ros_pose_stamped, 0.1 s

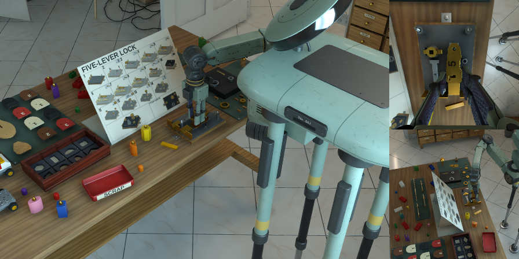R 545 5 864, -1 0 -100, -100 0 1, 32. Base. Camera -488 1015 1960, 56 -54 -63, -70 -71 0
pose: {position: {x: 0.5452, y: 0.0047, z: 0.8637}, orientation: {x: 0.709, y: -0.706, z: -0.003, w: 0.001}}
gripper: {position: 0.0315}
base: {forward: 0.0000, left: 0.0000, turn_left: 0.000}

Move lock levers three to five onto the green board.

pose: {position: {x: 0.5481, y: -0.0024, z: 0.8967}, orientation: {x: 0.715, y: -0.699, z: 0.002, w: 0.001}}
gripper: {position: 0.0219}
base: {forward: 0.0000, left: -0.0001, turn_left: 0.000}
